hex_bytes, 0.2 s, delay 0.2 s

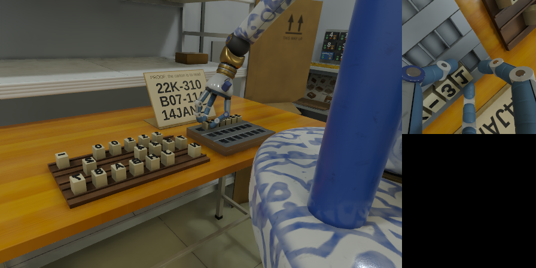R 29 260 779, -34 91 -23, -87 -21 46, 33, tips 0 -26 146, 19 11 145, -22 13 147. Base. Camera 315, 2 37 93, 100 -5 0

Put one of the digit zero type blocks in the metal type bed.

9D790485A800800800B49800800800800800800800800800800800800
